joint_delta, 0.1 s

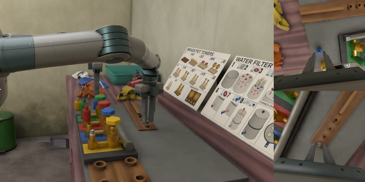R joints 100 13 -114 71 -73 73 123, 710 -58 876, 0 0 -100, 93 36 0, 28. L joints 93 52 -90 118 93 -92 -117, 527 266 930, 0 0 -100, -5 -100 0, 32. Torso joints 649. Base. Camera 344 -1045 1277, 29 92 -25, 96 -29 4

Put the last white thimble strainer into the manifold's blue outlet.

R496500498500497496501500 B500500500
